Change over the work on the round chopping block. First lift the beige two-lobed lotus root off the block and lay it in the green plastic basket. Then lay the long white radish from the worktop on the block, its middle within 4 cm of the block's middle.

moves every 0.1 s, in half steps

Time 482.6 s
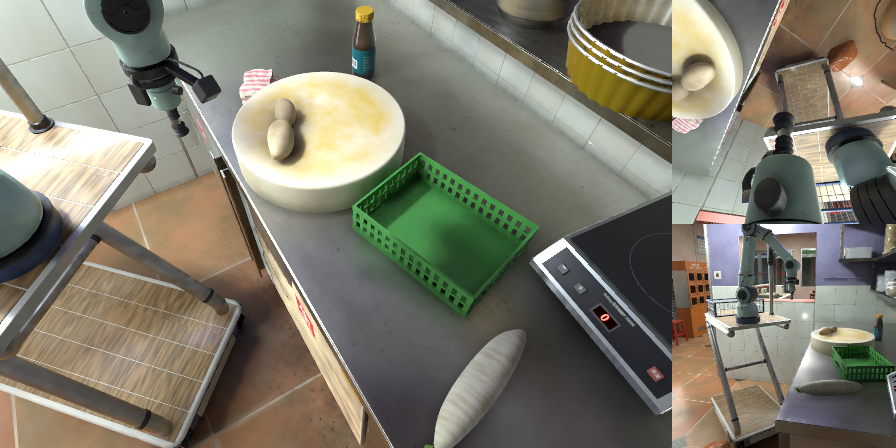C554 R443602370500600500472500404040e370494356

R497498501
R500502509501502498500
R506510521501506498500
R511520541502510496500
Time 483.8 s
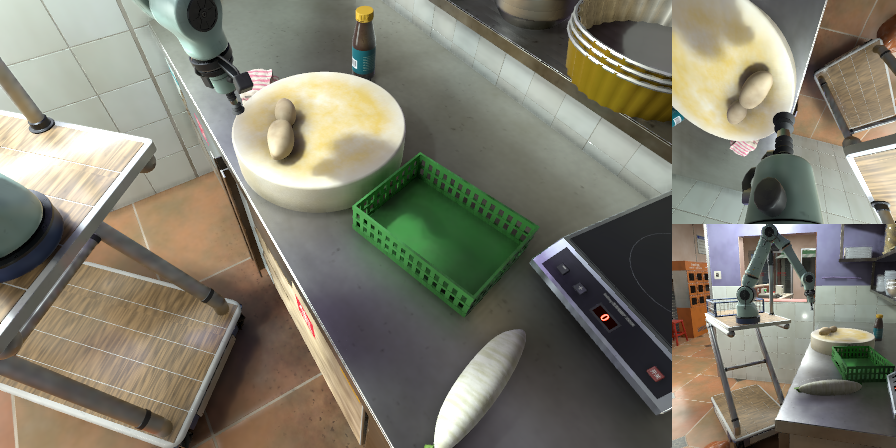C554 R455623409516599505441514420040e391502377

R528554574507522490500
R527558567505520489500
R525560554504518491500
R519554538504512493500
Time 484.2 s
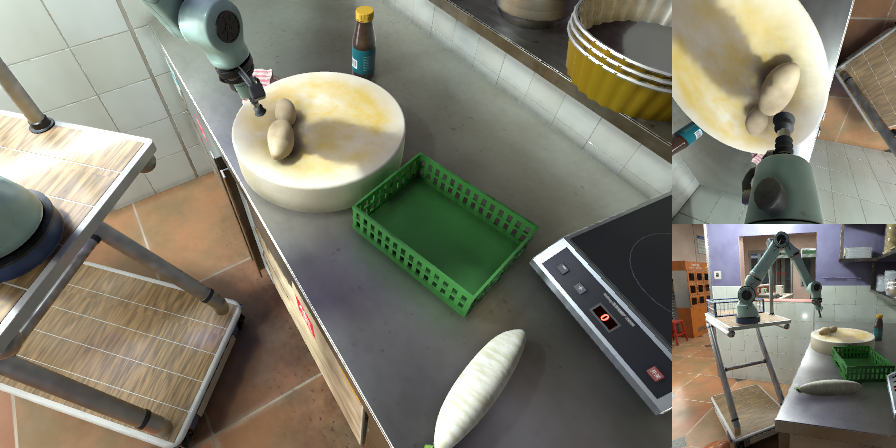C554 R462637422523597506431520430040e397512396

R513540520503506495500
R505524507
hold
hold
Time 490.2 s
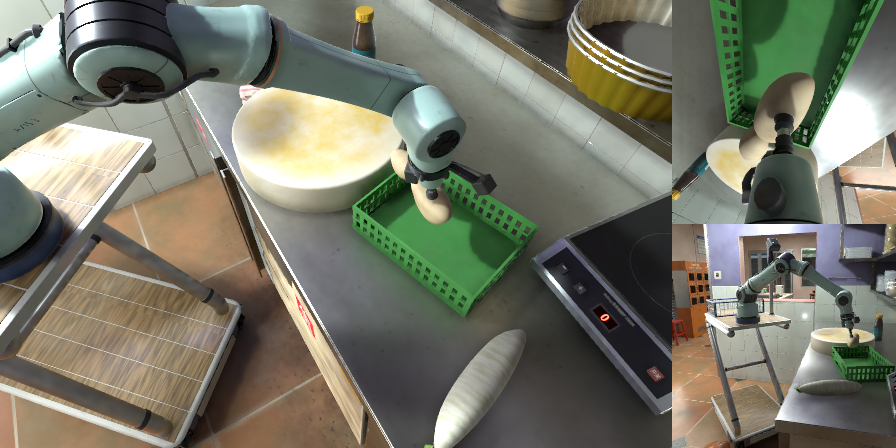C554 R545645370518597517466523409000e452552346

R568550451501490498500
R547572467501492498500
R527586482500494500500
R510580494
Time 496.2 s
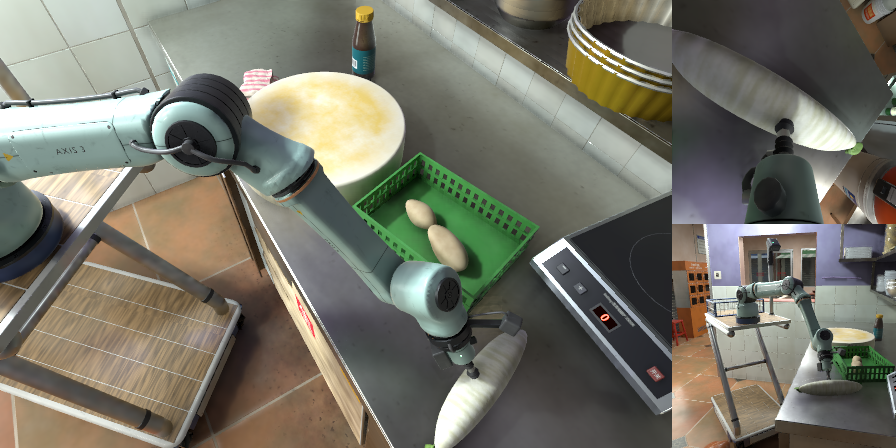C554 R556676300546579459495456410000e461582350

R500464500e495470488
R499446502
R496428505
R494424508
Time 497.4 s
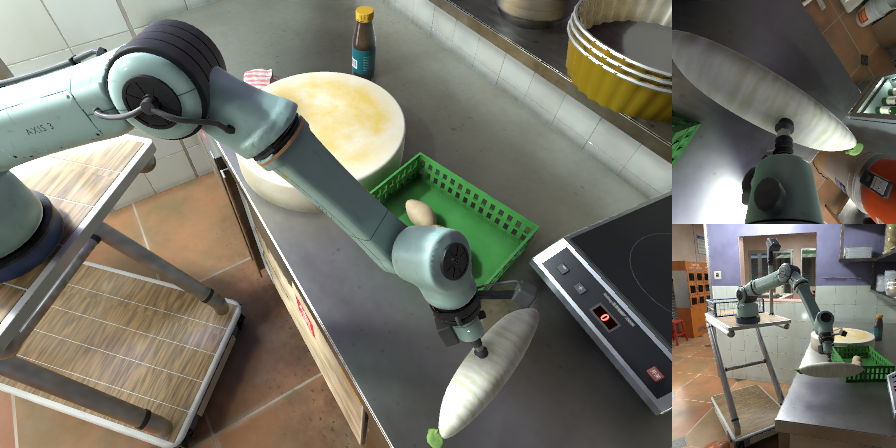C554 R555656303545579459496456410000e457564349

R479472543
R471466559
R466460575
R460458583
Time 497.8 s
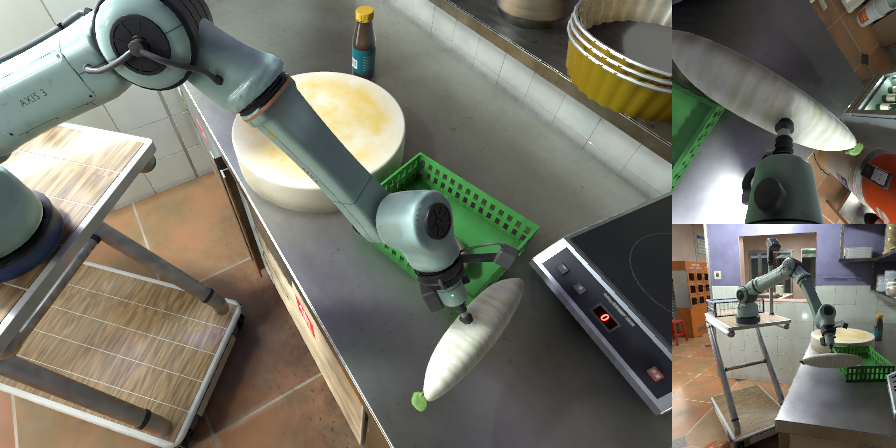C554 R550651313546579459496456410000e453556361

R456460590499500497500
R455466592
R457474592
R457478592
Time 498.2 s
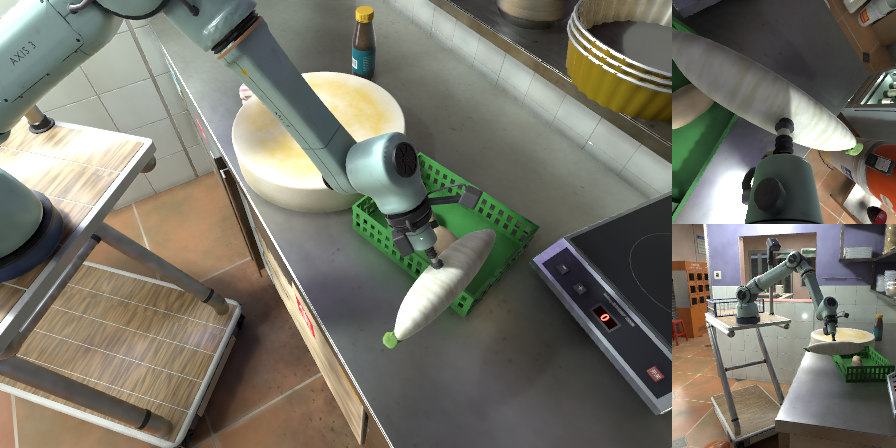C554 R540643335547578459495456410000e444547380

R456484594
R456490594e458484567
R456494594e458488564
R456496594499500497500e458492564
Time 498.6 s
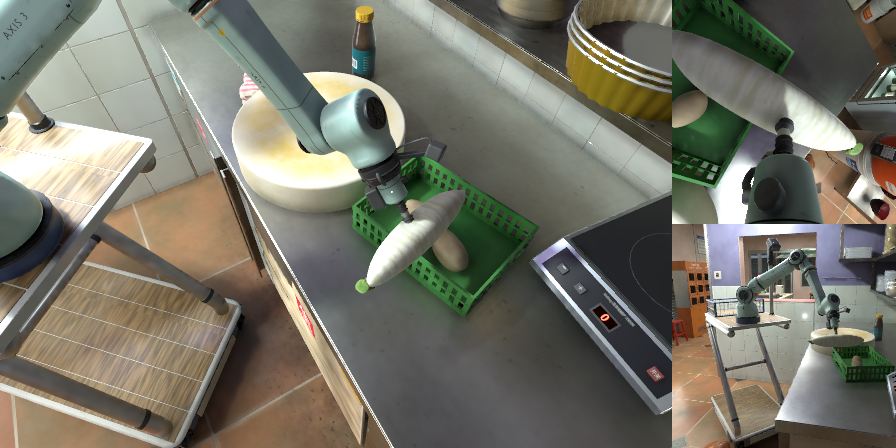C554 R530641356546578459495456411000e435543396

R456496594e455494560
R454496593e455494556
R456496594e456496550
R456496594
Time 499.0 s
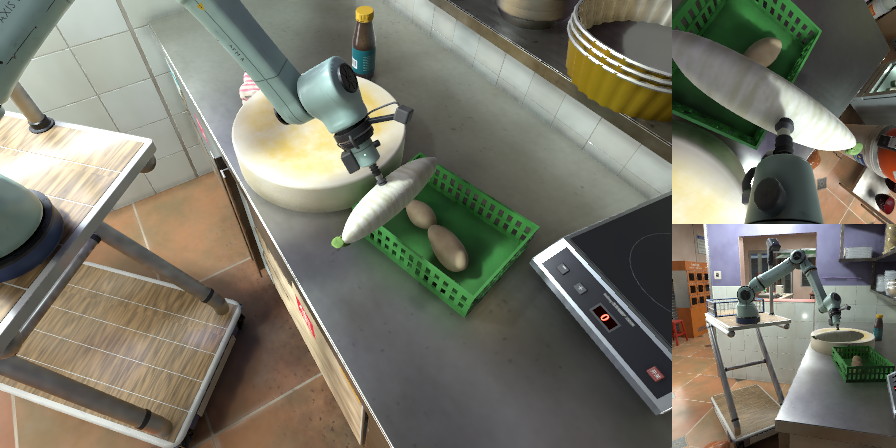C554 R521641377547578458495455411000e425542408

R456498594
R456498594
R456496594
R454496593499500497500
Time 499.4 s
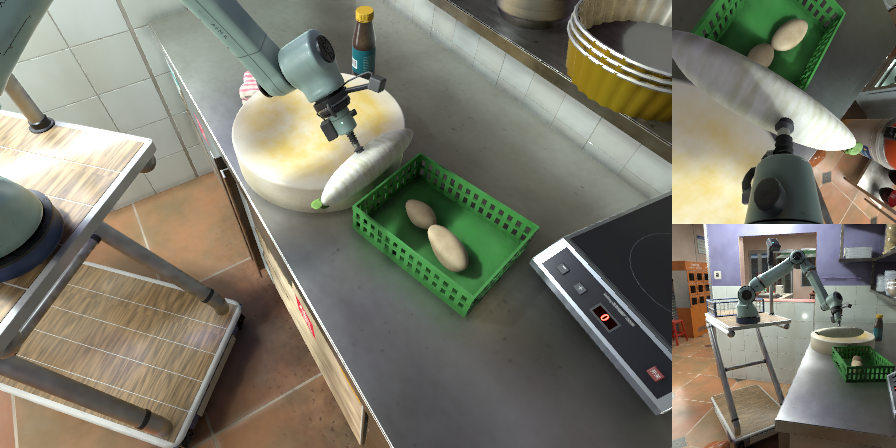C554 R511642399547578458495455411000e415541417

R454496593
R456496594
R456496594
R456498594
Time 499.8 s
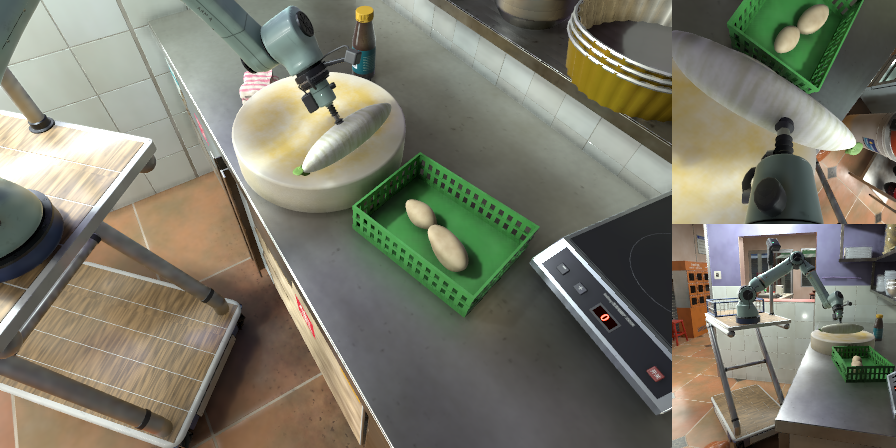C554 R501642420548577458494455411000e407542424

R457498592
R457500592
R455506592e480516523
R459512584
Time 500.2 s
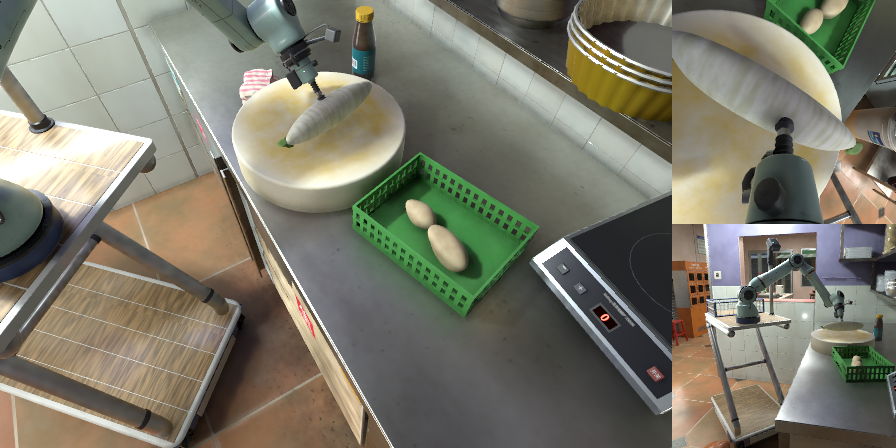C554 R491643441548577458494455411000e401545429

R471526564
R481536540
R489532517
R496522505
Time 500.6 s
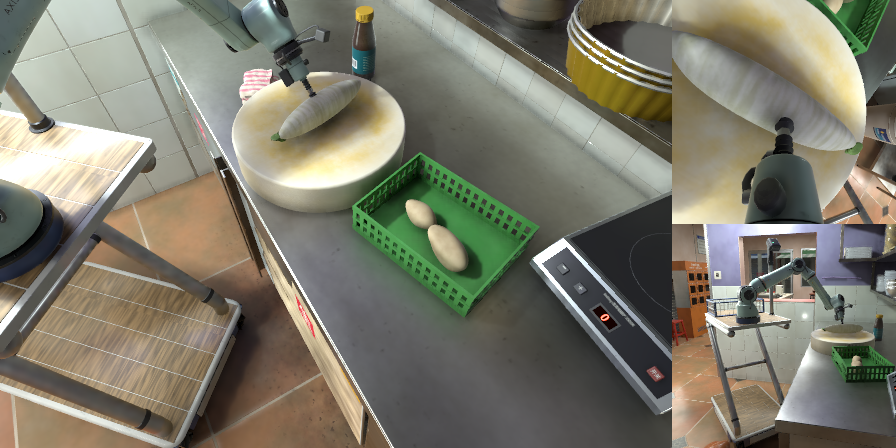C554 R487650451548577458494455411000e400552434

R500516500
R501514498501500498530
R499508497
hold
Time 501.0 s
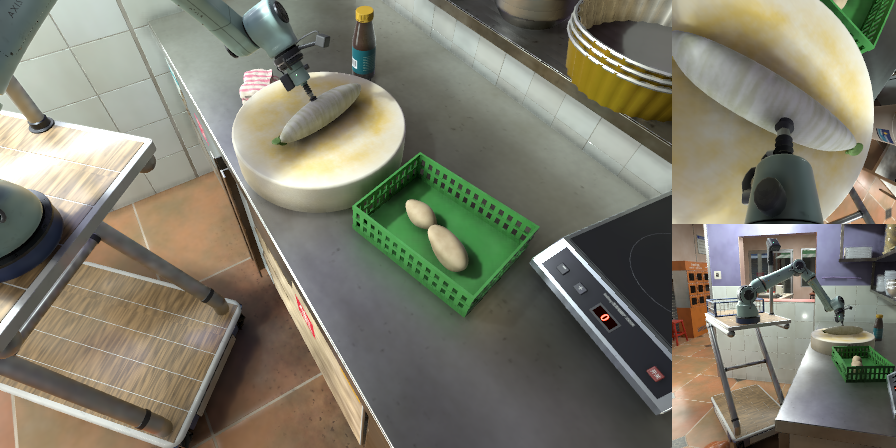C554 R487653451548577459494456411040e400554435

hold
hold
hold
R492488503
R485476508
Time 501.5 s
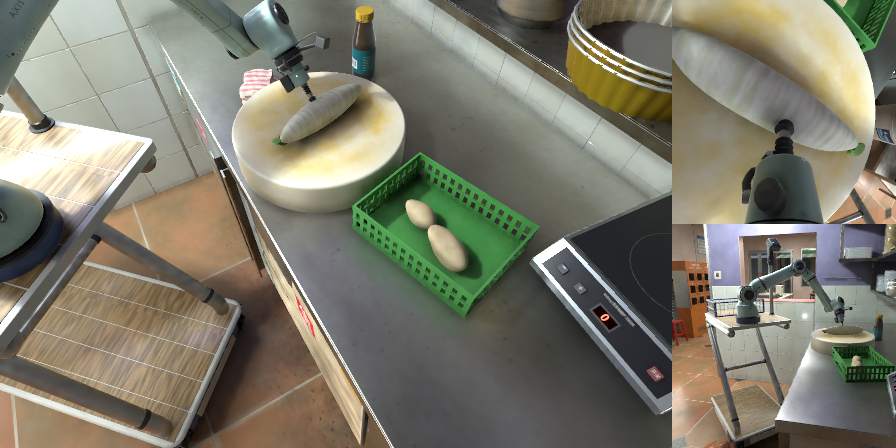C554 R486653451548577458494456411040e400554435

R480454514
R478432518
R483416512
R492410503
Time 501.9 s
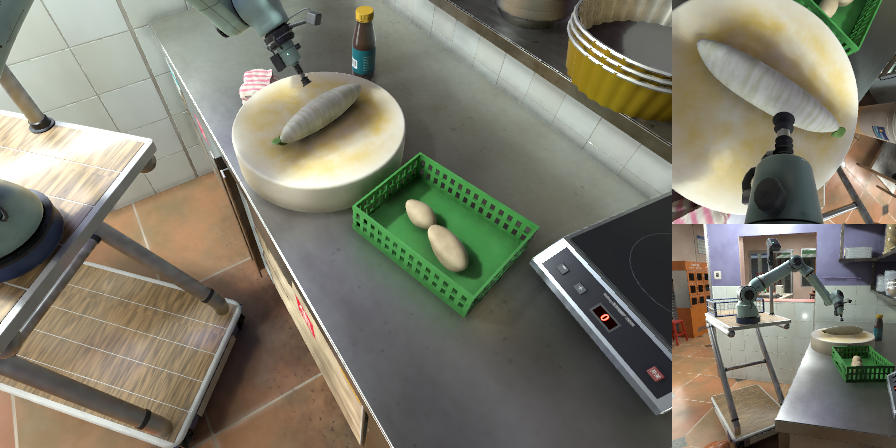C554 R483640454548577459494456411040e396545432

R498426499
R499452497
R499476497
hold
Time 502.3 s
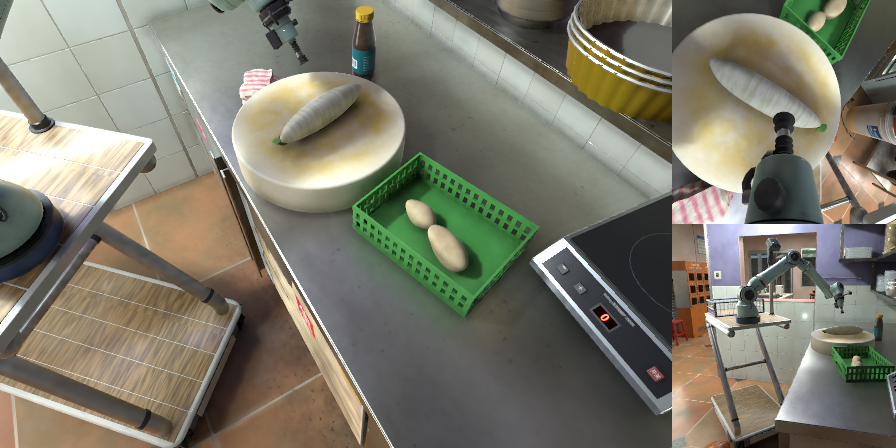C554 R483629454548577458494456411040e394538428

R498496499
hold
hold
hold
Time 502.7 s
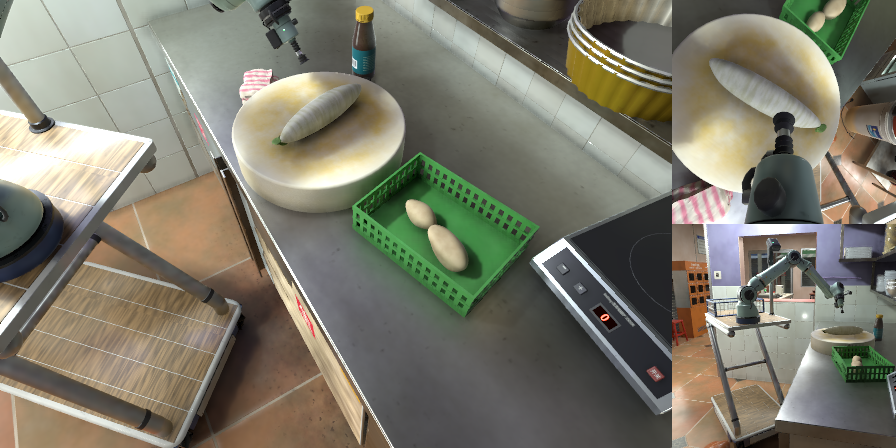C554 R483628454548577458494456411040e394538428

hold
hold
hold
hold
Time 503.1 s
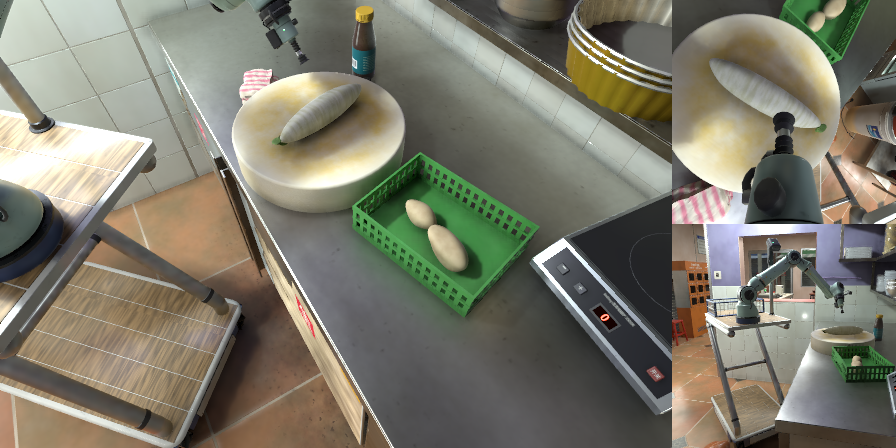C554 R483628454548577458494456411040e394538428

done
